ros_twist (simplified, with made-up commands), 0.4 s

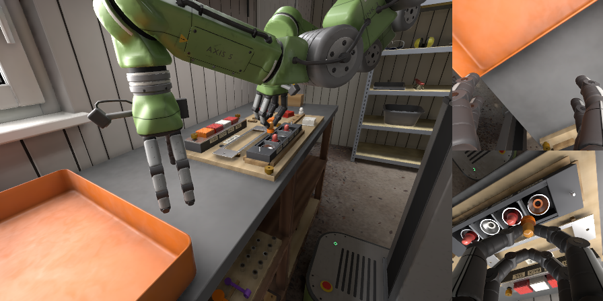R 392 205 969, 19 -10 -98, 43 90 -1, 11, tips 19 -12 146, 18 15 146, -18 6 143, -18 -4 143. L 413 598 967, 0 0 -100, 83 -56 0, 126, tips 18 74 147, 18 -74 147, -18 -74 147, -18 74 147. Base. Camera 144 801 1152, 52 -75 -40, -83 -55 -6

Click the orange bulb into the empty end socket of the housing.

right_twist: {linear: {x: -0.002, y: 0.044, z: -0.091}, angular: {x: 0.00, y: -0.01, z: -0.02}}
right_gripper: {position: 0.000}
right_thumb: {thumb_x: 0.000, thumb_y: -0.002, thumb_z: 0.002}
right_index: {index_x: 0.000, index_y: 0.000, index_z: 0.000}
right_middle: {middle_x: 0.000, middle_y: 0.003, middle_z: 0.003}
right_ring: {ring_x: 0.000, ring_y: -0.003, ring_z: 0.003}
left_twist: {linear: {x: 0.000, y: 0.000, z: 0.000}, angular: {x: 0.00, y: 0.00, z: 0.00}}
left_gripper: {position: 0.126}
left_thumb: {thumb_x: 0.000, thumb_y: 0.000, thumb_z: 0.000}
left_index: {index_x: 0.000, index_y: 0.000, index_z: 0.000}
left_middle: {middle_x: 0.000, middle_y: 0.000, middle_z: 0.000}
left_ring: {ring_x: 0.000, ring_y: 0.000, ring_z: 0.000}
cmd_vel: {linear: {x: 0.000, y: 0.000}, angular: {z: 0.000}}
